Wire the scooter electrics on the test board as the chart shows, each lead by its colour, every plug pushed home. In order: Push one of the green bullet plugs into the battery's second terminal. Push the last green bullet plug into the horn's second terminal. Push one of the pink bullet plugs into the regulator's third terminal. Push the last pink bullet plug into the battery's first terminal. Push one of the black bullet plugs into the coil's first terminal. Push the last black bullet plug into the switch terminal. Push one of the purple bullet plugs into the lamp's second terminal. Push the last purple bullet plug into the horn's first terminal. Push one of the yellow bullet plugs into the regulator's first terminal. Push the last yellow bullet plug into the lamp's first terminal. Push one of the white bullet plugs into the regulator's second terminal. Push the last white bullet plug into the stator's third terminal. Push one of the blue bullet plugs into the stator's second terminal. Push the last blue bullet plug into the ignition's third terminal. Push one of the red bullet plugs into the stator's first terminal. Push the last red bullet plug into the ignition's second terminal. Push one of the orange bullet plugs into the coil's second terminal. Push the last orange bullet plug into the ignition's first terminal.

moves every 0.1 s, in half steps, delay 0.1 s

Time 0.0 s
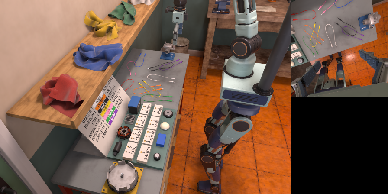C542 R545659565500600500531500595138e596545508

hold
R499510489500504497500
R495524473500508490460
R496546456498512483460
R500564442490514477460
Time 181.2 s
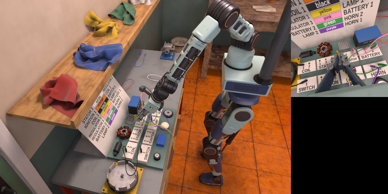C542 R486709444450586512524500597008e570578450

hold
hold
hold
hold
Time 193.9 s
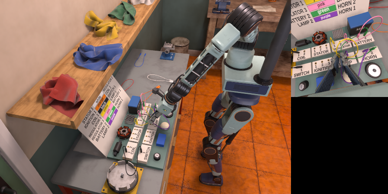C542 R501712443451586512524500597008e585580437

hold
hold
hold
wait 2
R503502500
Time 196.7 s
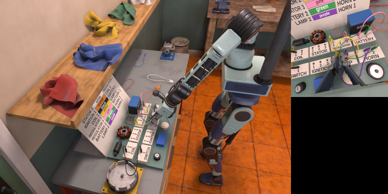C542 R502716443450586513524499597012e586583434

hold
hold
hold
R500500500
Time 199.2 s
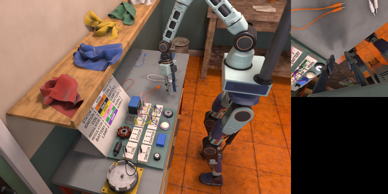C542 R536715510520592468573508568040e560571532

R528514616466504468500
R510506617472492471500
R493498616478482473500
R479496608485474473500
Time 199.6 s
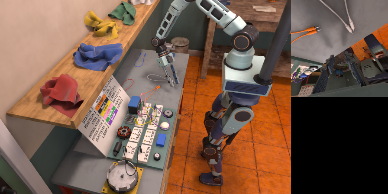C542 R538716535541576450572507569040e557591551

R469498601490470477500
R462506587495468481500
R458514576498470486500
R461520553500478490500
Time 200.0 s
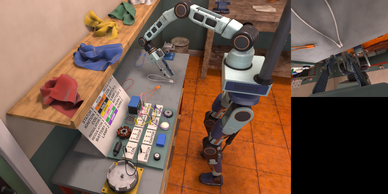C542 R531717554561566456556503583040e548615553

R468524534502486494500
R476524517502490497500
R484520508
R490512503
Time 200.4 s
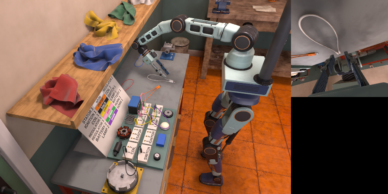C542 R526721559566564461550501587040e545631551

hold
hold
hold
hold
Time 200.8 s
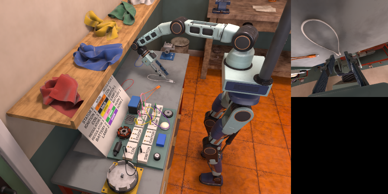C542 R525722559566564461550501587040e545632550

R500500500500500500472
R500502500501502498500
R500504500
R500506500502504501500
R502506501
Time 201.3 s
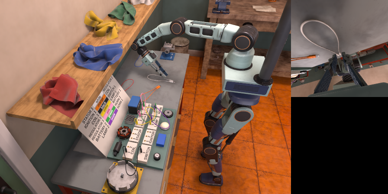C542 R525723559566564461551500586013e545632551

R504506501
R504510498
R504510498
R504510498
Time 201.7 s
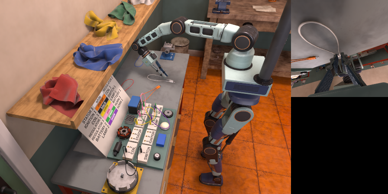C542 R526724559565565460552500585012e546632551

R506508499
R506508499
R504508498
R504508498
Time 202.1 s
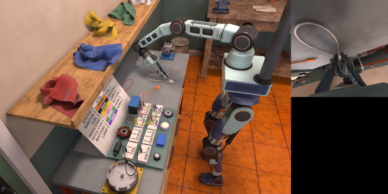C542 R527726559565565461552500586012e546632551

R504508498
R504508498
R500500500
hold
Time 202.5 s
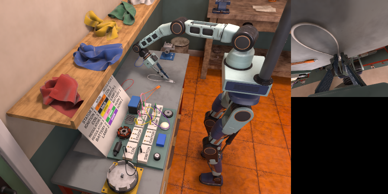C542 R528727558565565460552500586012e546632551

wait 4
R504500498
R508500496500500500504
R512500491
R514500488
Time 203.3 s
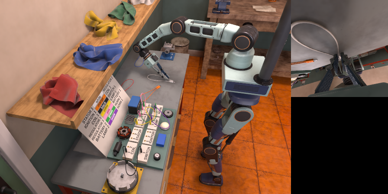C542 R529727558565565461552500586016e546630551

R516502490
R516502490
R515502491
R516502490
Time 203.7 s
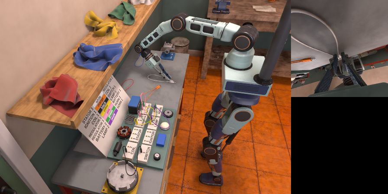C542 R532727555565565460552500585016e546625552

R512502491
R509502495501500498526
R505502497
hold
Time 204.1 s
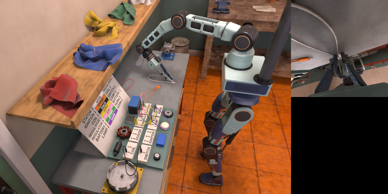C542 R534727554565565461552499585018e546623552

hold
hold
R500502500
hold
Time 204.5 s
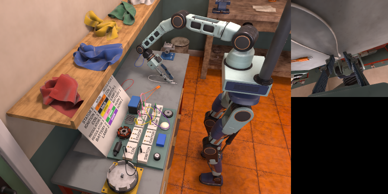C542 R534727554566565461552499585041e546623551

R499496502
R499490502
hold
hold
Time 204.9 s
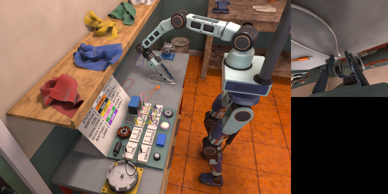C542 R534726554566565461552499585042e546622552

R497500500
hold
hold
hold
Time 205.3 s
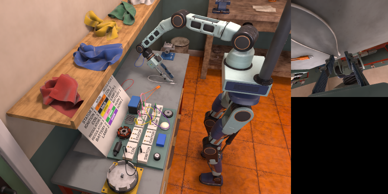C542 R534726554565565461552499585042e546622551

R500500500498500499476
R499500502497502500500
R499502502497504500500
R503504500
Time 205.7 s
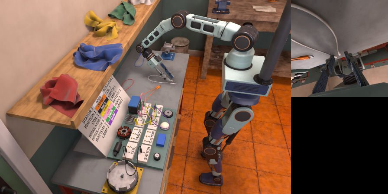C542 R533726554565564459553500585031e547623552

R504506498
R504508498
R504508498
R504508498
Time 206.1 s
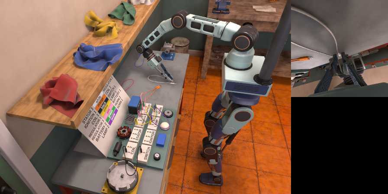C542 R534727554565564459553501585018e547624552

R500500500
hold
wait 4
R500502500500500500496
R500504500500500500482
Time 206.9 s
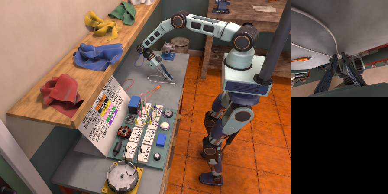C542 R534727554565564459553500585018e547624552

hold
hold
hold
hold
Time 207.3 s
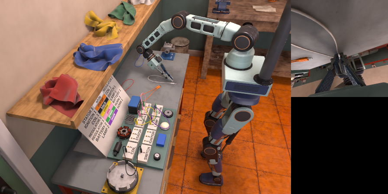C542 R534727554565564459553500585008e547624552

hold
R500480500501504506500
R502458501500510510500
R507440501498518519500
R514434498497526526500
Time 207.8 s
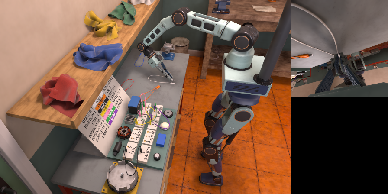C542 R535721554559567456557503582008e551611555

R519426492500532533500
R523416487502532537500
R516400482507526536500
R510386477514520531500
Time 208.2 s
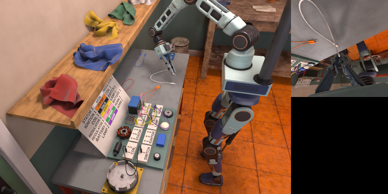C542 R539705552530579447571519568008e570579557

R501382473518508519500
R494384472521500506500
R485386470522494497500
R479384468525490491500
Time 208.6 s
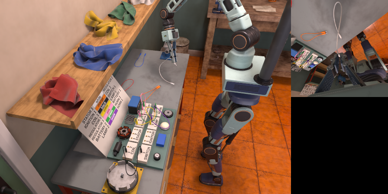C542 R539679547516589458572518567008e584556539

R478388460525488487500
R479392453525486487500
R480396444525484487500
R484402436525482487500
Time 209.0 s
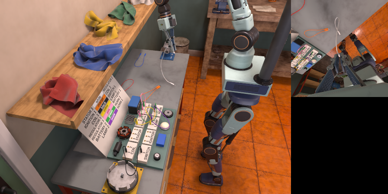C542 R534655537526594479566499575008e589548522

R486410423526482490500
R490420413523482493500
R495430402519482495500
R500442396517484498500
